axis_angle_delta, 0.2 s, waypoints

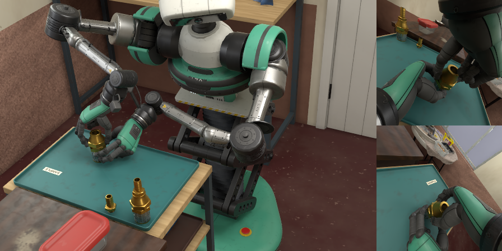R 489 -168 72, 0 0 -100, 49 -87 0, 43, tips 17 18 125, 24 75 125, 7 76 125, -10 43 56, -22 42 51. L 486 -163 34, 46 -73 -50, -84 -54 1, 33, tips 15 -23 124, 24 -71 124, 6 -71 125, -10 -43 56, -22 -42 51. Base. Camera 1493 730 1019, -71 -41 -57, -47 88 -6

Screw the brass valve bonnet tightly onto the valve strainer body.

right position: 0.0 -0.1 0.0; rotation: -0.02 0.01 -1.00 29.1; gripper: 2.8; thumb: 0.0 2.0 -0.4; index: -0.1 -1.1 -0.2; middle: -0.1 -1.1 -0.3; ring: 0.0 0.0 0.0; little: 0.0 0.0 0.0
left position: 0.1 0.0 0.0; rotation: 0.23 -0.42 0.88 0.2; gripper: 1.8; thumb: 0.1 -2.0 -0.5; index: -0.1 0.8 -0.2; middle: 0.0 0.7 -0.2; ring: -0.1 0.0 -0.1; little: 0.0 0.0 0.0
base: 0.0 0.0 0.0
